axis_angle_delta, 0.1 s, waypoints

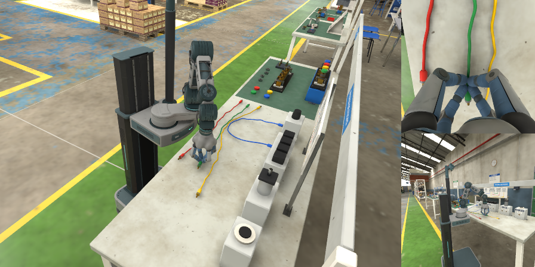R 399 -74 37, 0 0 -100, 90 -44 0, 8, tips 0 -15 153, 11 0 151, 0 12 153, -14 0 153. Base. Camera 919 -820 866, -47 65 -60, 77 64 8

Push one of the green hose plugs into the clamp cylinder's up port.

position: 0.3 -0.4 1.5; gripper: 0.0; thumb: 0.0 1.0 -0.5; index: -1.5 0.0 -1.0; middle: 0.0 -1.8 -1.1; ring: 1.9 0.0 -1.2
base: 0.0 0.0 0.0
